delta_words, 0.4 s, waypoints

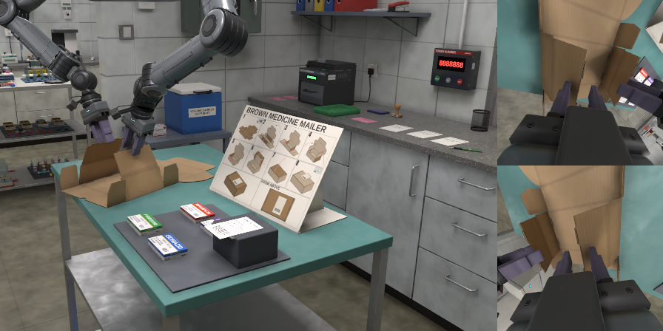R -362 415 1527, -34 91 25, 73 42 -54, 36. L -463 415 1601, 34 91 -25, 72 -42 -55, 36. Base. Camera 560, 0 29 96, 100 -1 0

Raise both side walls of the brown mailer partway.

R right 40 up 6 near 29 L left 37 up 7 away 29 close 1
